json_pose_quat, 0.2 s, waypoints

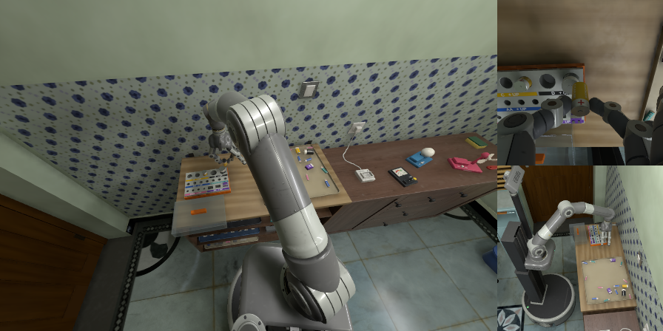R 578 333 982, -9 -3 -100, 16 -99 1, 22, tips 0 -23 176, 30 113 167, 0 22 178, -30 106 170. Base. Camera 16 162 1651, 62 4 -78, 7 -100 0
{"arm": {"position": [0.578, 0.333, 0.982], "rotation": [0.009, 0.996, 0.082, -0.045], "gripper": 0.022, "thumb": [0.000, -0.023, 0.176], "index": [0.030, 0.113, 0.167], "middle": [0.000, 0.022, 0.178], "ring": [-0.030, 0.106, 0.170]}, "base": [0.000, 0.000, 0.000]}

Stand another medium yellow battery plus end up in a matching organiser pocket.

{"arm": {"position": [0.564, 0.383, 0.984], "rotation": [0.008, 0.996, 0.065, -0.054], "gripper": 0.007, "thumb": [0.000, -0.020, 0.175], "index": [0.030, 0.114, 0.166], "middle": [0.000, 0.015, 0.176]}}
